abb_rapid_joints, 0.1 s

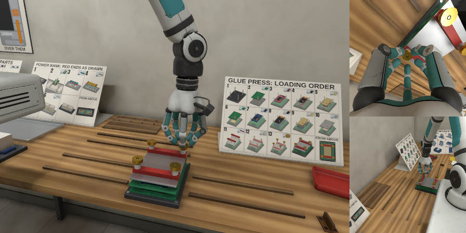R joints 56 33 114 0 34 -134, 327 -397 113, 0 0 -100, 22 98 0, 34, tips 0 -25 146, 24 -8 147, 15 20 146, -15 20 146, -24 -8 147. Torso joints 737. Base. Camera -199 -474 361, 93 19 -32, 21 -98 4
MoveAbsJ [56.1,32.6,113.9,0.3,33.6,-133.9], vmax, fine, tool0;
g_MoveTo 33.9;
Set_thumb [0.0,-25.1,146.3];
Set_index [23.6,-7.8,146.5];
Set_middle [14.5,20.0,146.2];
Set_ring [-15.3,19.8,146.0];
Set_little [-24.2,-8.3,146.7];
Set_torso [736.9];
Set_base [0.0,0.0,0.0];

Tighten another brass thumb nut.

MoveAbsJ [56.3,33.7,113.6,0.2,32.7,-155.9], vmax, fine, tool0;
g_MoveTo 34.0;
Set_thumb [0.0,-24.3,146.2];
Set_index [23.9,-8.0,146.7];
Set_middle [14.2,20.1,146.1];
Set_ring [-15.3,19.4,146.3];
Set_little [-23.8,-8.2,146.7];
Set_base [0.0,0.1,0.0];
